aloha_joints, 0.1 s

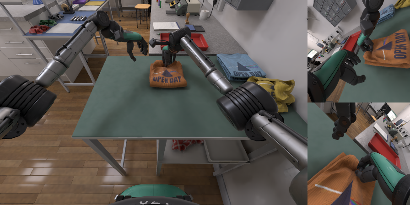R joints 68 4 -38 48 25 -65 18, 713 -68 916, 0 0 -100, 99 15 0, 0, tips 16 44 121, 22 57 125, 4 56 124, -13 53 122, -28 55 109. L joints 73 20 -46 57 76 -62 -32, 684 70 991, 12 -16 -98, -59 78 -20, 45, tips 15 -17 125, 21 -77 125, 4 -77 125, -12 -77 122, -28 -80 109. Torso joints 266. Base. Head 0 45. Camera 123 0 1314, 63 0 -77, 0 -100 0
[1.268, 0.342, -0.802, 0.997, 1.321, -1.089, -0.565, 0.47, 0.015, -0.017, 0.125, 0.021, -0.077, 0.125, 0.004, -0.077, 0.125, -0.012, -0.077, 0.122, -0.028, -0.080, 0.109, 1.193, 0.064, -0.672, 0.833, 0.439, -1.143, 0.306, 0.00, 0.016, 0.044, 0.121, 0.022, 0.057, 0.125, 0.004, 0.056, 0.124, -0.013, 0.053, 0.122, -0.028, 0.055, 0.109, 0.266, 0.000, 0.000, 0.000, 0.000, 0.785]

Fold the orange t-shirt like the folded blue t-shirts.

[1.271, 0.339, -0.802, 0.988, 1.322, -1.089, -0.569, 0.47, 0.015, -0.017, 0.125, 0.021, -0.077, 0.125, 0.004, -0.077, 0.125, -0.012, -0.077, 0.122, -0.028, -0.079, 0.109, 1.191, 0.060, -0.673, 0.818, 0.440, -1.135, 0.305, 0.00, 0.018, 0.064, 0.112, 0.021, 0.042, 0.119, 0.004, 0.050, 0.122, -0.013, 0.052, 0.121, -0.028, 0.053, 0.109, 0.266, 0.000, 0.000, 0.000, 0.000, 0.784]
